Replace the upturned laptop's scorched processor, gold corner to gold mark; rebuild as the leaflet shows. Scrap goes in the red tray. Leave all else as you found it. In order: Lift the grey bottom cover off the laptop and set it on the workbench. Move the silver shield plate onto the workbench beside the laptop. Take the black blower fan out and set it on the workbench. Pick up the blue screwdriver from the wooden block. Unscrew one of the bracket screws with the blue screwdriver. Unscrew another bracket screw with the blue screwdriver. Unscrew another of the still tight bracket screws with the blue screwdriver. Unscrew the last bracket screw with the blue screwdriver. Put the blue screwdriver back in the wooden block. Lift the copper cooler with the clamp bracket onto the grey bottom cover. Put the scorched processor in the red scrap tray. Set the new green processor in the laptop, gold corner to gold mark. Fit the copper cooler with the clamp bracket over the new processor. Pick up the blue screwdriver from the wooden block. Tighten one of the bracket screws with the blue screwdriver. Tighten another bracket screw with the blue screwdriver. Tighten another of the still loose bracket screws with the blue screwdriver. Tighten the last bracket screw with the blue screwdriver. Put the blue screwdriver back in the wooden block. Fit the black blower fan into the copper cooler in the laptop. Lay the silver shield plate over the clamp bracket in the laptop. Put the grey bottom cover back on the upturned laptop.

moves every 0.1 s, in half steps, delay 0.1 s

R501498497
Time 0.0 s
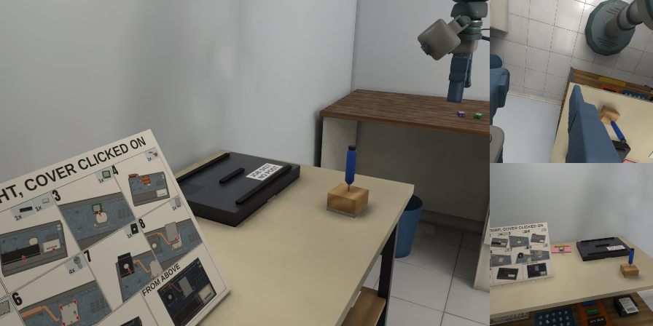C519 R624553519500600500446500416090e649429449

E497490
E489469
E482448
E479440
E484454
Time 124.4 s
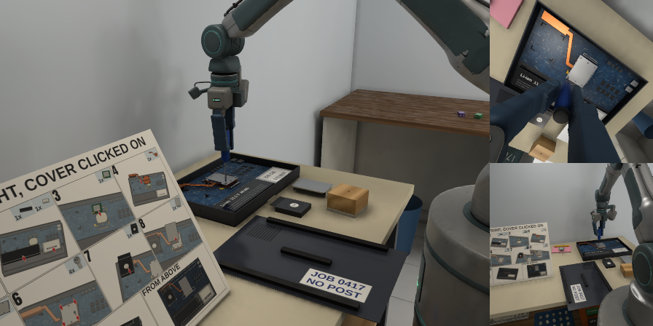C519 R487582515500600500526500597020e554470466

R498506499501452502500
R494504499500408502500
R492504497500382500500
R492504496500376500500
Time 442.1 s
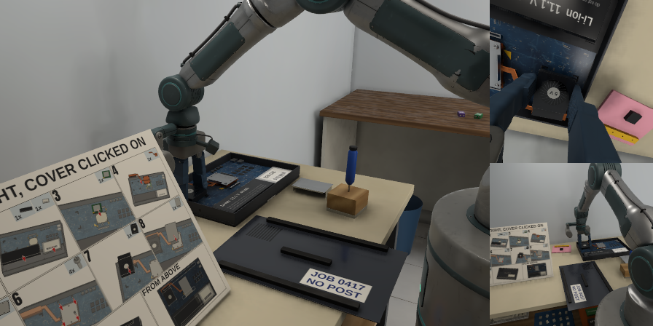C519 R462605492495600502449499414057e536487457

R501498497490500506500
R502498496
R506498494497498502500
R506498494499498498500
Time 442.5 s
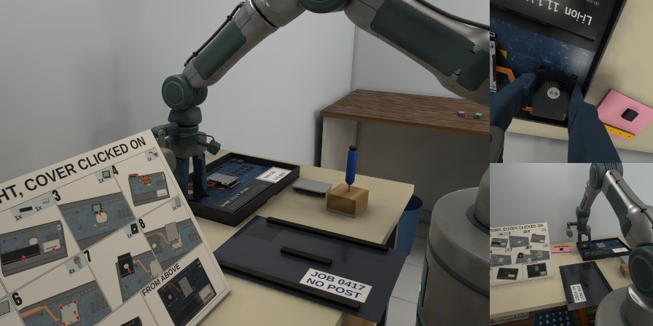C519 R462605492492600498450494414057e537486458

R504498495495500496500
R502500496
R502500496497502495500
R502502499497502495500
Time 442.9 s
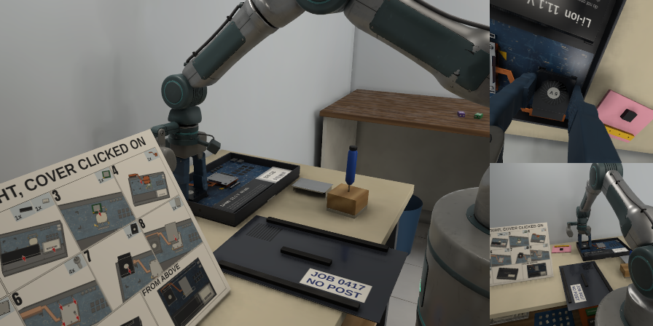C519 R463605492494600496450494414057e537487458

R502502499497502495500
R502502499
hold
hold
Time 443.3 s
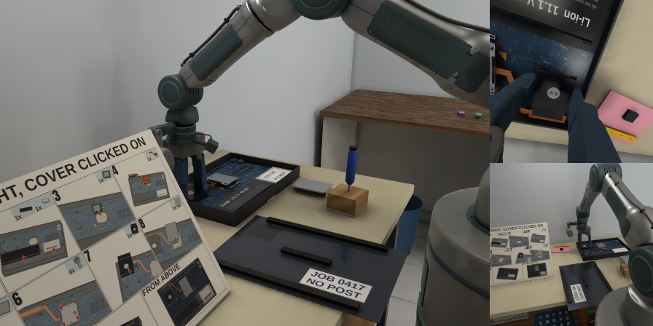C519 R463606492497600495449494414057e536489459

R502500499500498500510
R502500499500500500508
hold
R502500499499500503500
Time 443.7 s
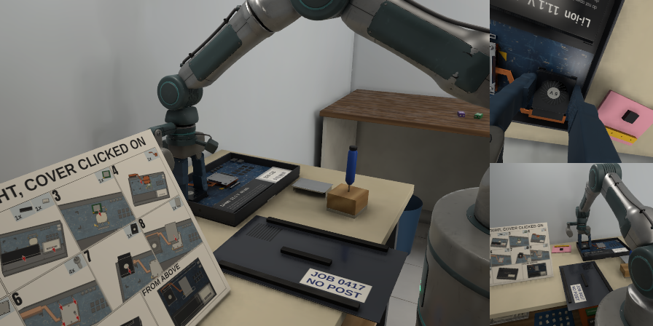C519 R463606492497600495449494414062e536489459

hold
hold
R502496499
R501496497
R501494497
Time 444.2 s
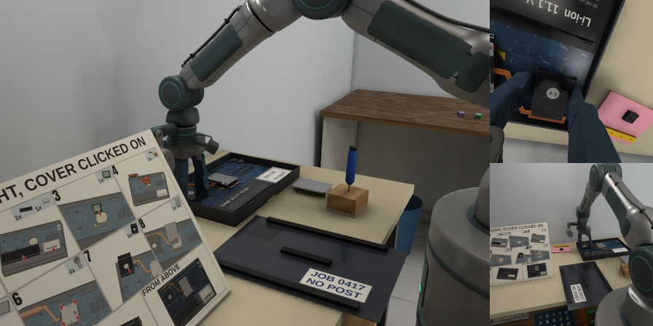C519 R462606492496600495449494414065e536489459

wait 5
R501498497
R501496497
hold
hold
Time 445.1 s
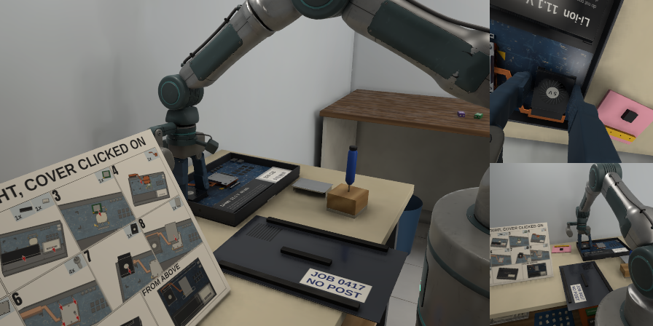C519 R462606492496600495449494414065e536489459

R501488497
R501478497
R501466497
R506464499
R526468505
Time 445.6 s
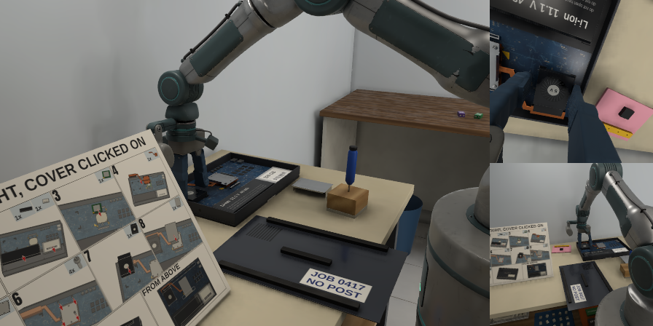C519 R462603492496600495449494414065e537487458

R555478511
R586488519498500501500
R606494523497500502503
R617498526496500500500
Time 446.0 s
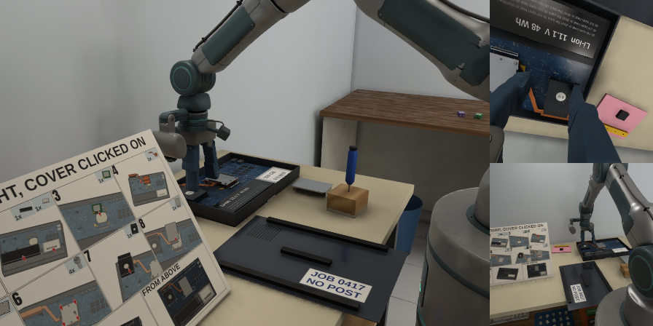C519 R471598493496600495449493414065e543479459

R618496528496502500500
R617496526
R618496525498500501500
R618498525497500499500
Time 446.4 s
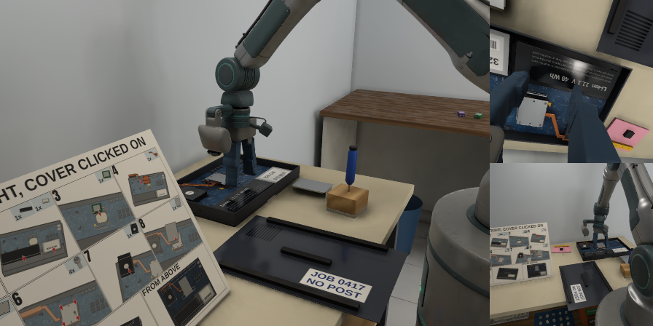C519 R495598499494600492449490415068e555469463

R618498525496500500500
R618498525
R617498523498500501500
R617498523497500499500
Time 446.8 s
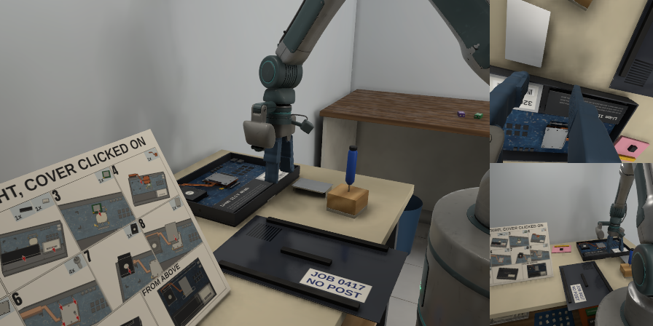C519 R518598504493599490449488415068e567463466

R611498522497500499500
R593502519497500499500
R569504514
R536504506
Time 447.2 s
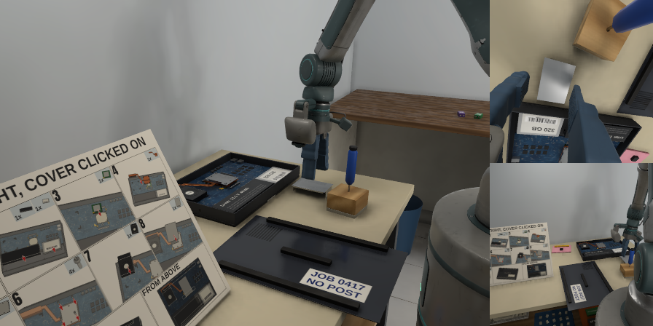C519 R540598509492599488449485415068e578459470

R513500502
hold
hold
R493508485
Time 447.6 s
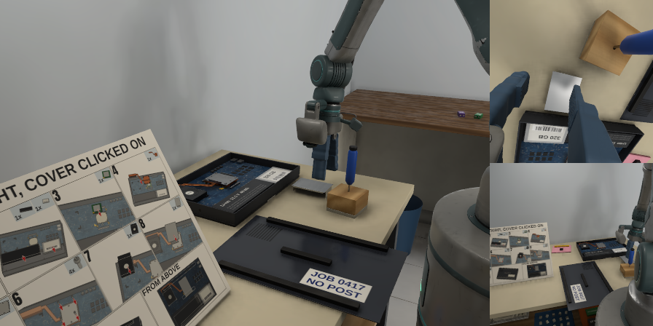C519 R544599510492599488449485415068e580459471

R488520472
R485528467500498500500
R488526477
R494520490
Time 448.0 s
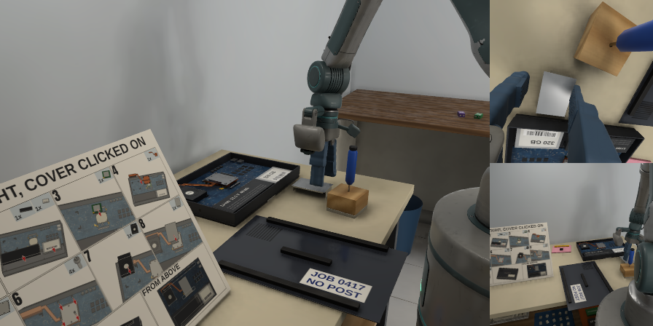C519 R542603506493599488450486415068e578460471

R501516497
hold
R502502499
hold
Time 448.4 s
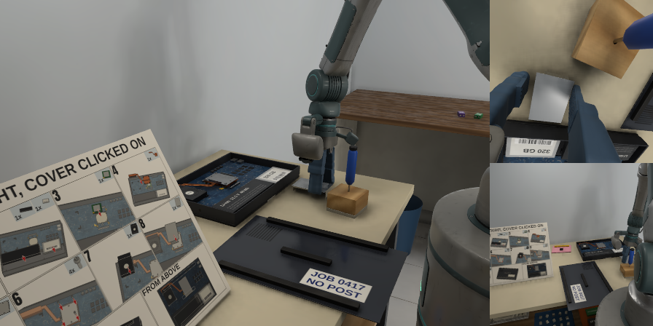C519 R542607505493599487450485415068e576462473

R499498498500500500486
R501496497
hold
hold
hold
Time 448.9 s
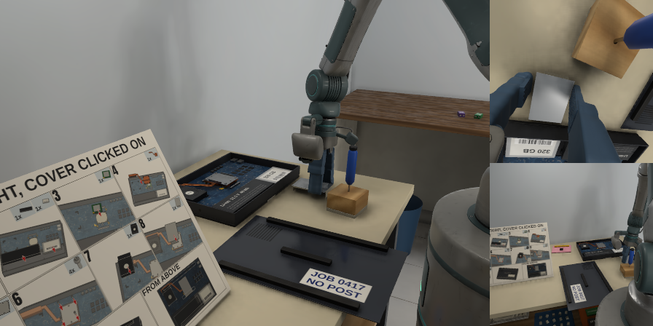C519 R542607505493599487450485415058e576462473

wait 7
R499498498
hold
hold
hold
R501486497
R501472497
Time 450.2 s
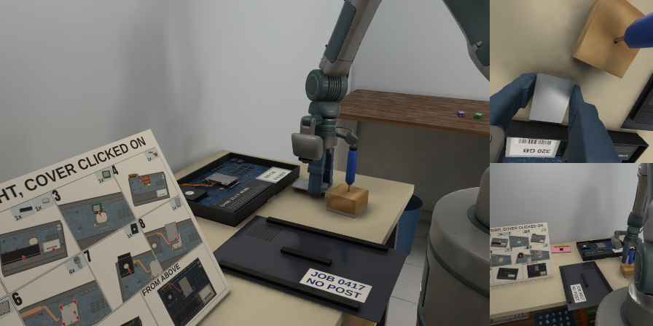C519 R542607505493599487450485415058e576462473

R496450498
R487438498
R454448504
R419470508
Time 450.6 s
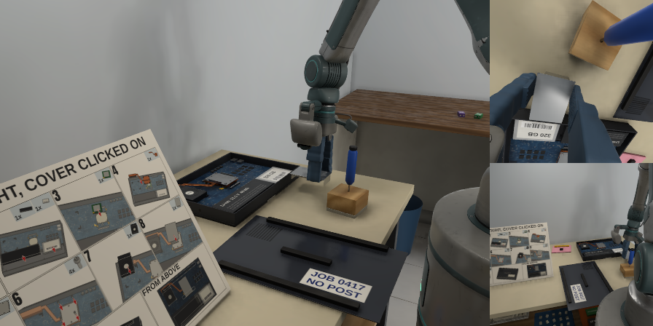C519 R540597505493599488450486415058e578458468

R397492510
R393496512
R395498511
R395498511
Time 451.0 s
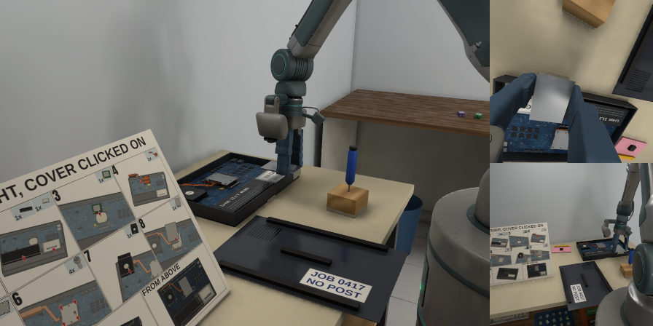C519 R520595508494599487450486415058e570462468

R395498511501502502500
R395498511
R397498510
R401498510
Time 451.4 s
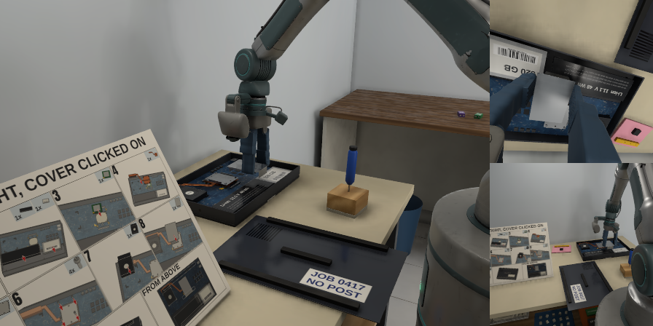C519 R498595510494599487449486415058e559470469

R421502508
R445508505
R472522500
R491532501
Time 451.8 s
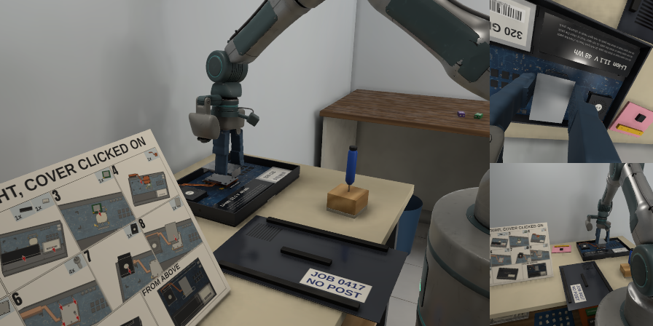C519 R484597512493599487449486415058e551479470

R500526500
hold
hold
hold
